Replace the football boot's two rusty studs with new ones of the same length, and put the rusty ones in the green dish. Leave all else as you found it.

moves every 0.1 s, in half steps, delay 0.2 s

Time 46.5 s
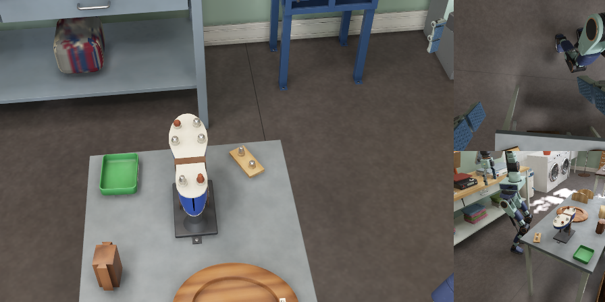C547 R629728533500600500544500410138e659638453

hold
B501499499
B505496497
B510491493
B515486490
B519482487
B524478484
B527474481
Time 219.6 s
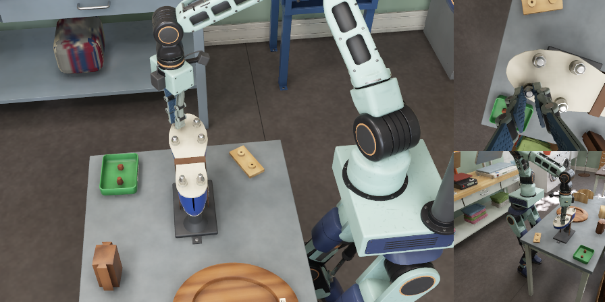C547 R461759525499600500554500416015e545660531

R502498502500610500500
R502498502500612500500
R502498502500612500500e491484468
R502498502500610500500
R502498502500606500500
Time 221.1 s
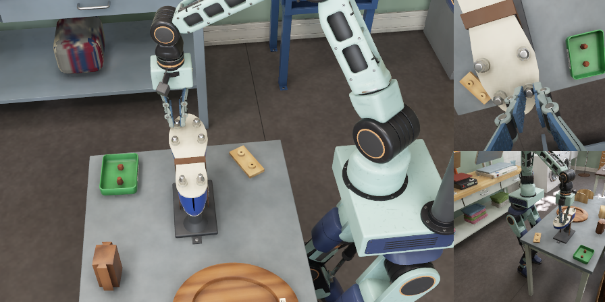C547 R461759525500600500400500490015e540651513

hold
hold
R500500500500500500513
hold
hold
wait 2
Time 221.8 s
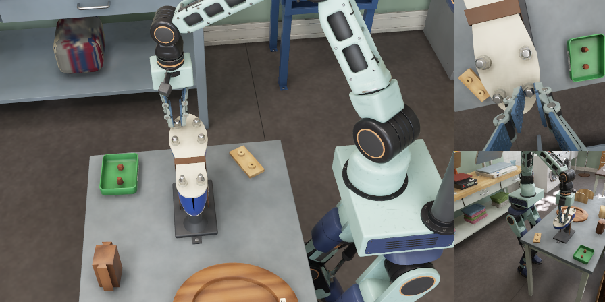C547 R461759525500600500401500485024e540651513

hold
hold
hold
R500502498
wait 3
R502484500
R502466500500500500540
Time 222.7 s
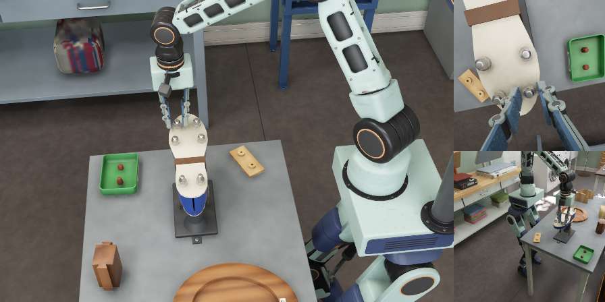C547 R461759525500600500401500485028e540651513

R504440500500500500540
R512420495500500500540
R533404486500500500540
R559402477500500500533e568458453
R577416471
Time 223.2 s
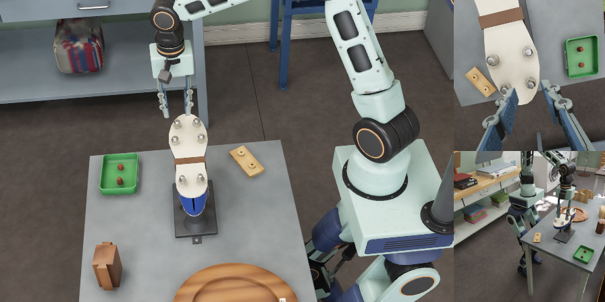C547 R463747524499600500401499485047e545647509

R581440468500500498500
R565460473
R545474480
R522490491
R506498498
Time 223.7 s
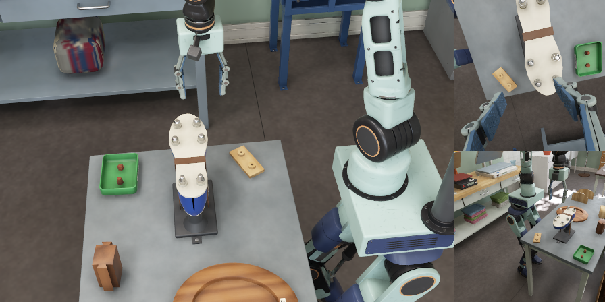C547 R481727517499600500401499485080e563637492

hold
hold
R502500500
hold
hold
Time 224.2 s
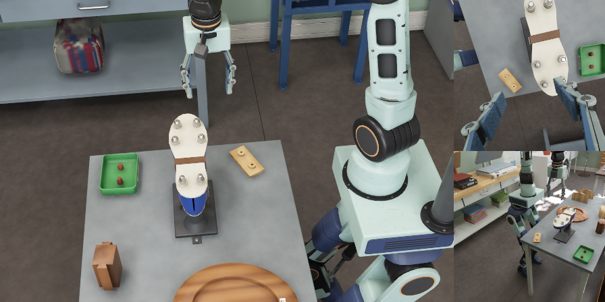C547 R483725516500600500401500485080e565636489

hold
hold
hold
hold
hold
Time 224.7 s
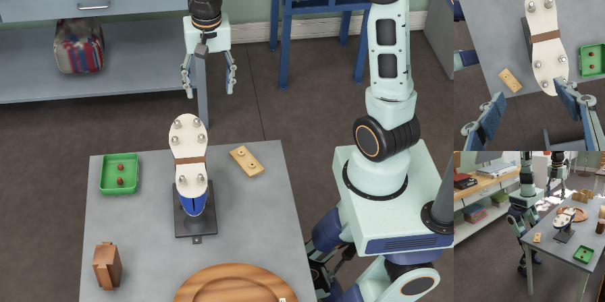C547 R484725516500600500401500485080e565636489

hold
hold
hold
hold
hold
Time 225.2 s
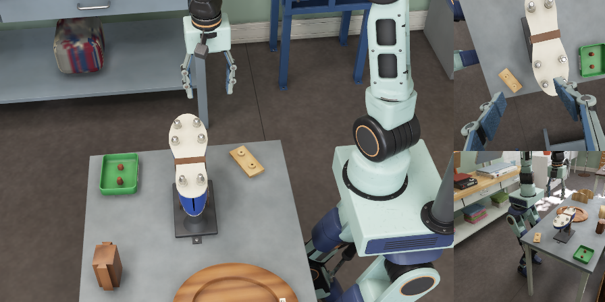C547 R484725516500600500401500485080e565636489

done
